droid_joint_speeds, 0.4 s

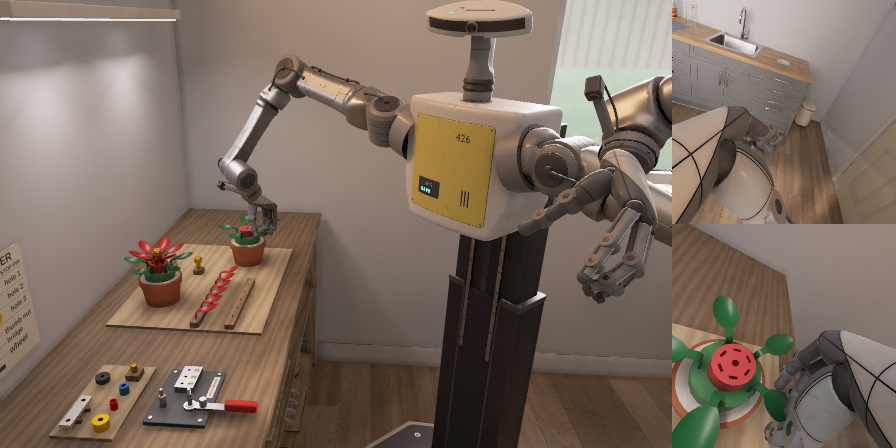R joints 67 104 -124 94 -87 64 -23, 233 -665 140, 6 5 -100, -92 -38 -8, 22, tips 14 24 134, 25 78 136, 6 48 125, -11 70 132. L joints 1 75 49 130 -113 100 -72, 457 450 548, 68 -37 -63, -37 -92 13, 104, tips 9 10 133, 25 -112 135, 6 -113 135, -11 -113 131. Torso joints 831. Base. Camera 986 729 785, -56 -74 -37, -80 60 2

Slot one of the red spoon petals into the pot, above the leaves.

[0.07, 0.11, 0.07, 0.07, -0.04, 0.15, -0.02, 0.79, 0.001, 0.003, 0.000, 0.000, 0.000, 0.000, 0.000, 0.000, 0.000, 0.001, 0.000, -0.002, 0.00, 0.00, 0.00, 0.00, 0.00, 0.00, 0.00, 0.00, 0.000, 0.000, 0.000, 0.000, 0.000, 0.000, 0.000, 0.000, 0.000, 0.000, 0.000, 0.000, 0.000, 0.000, 0.000, 0.000]
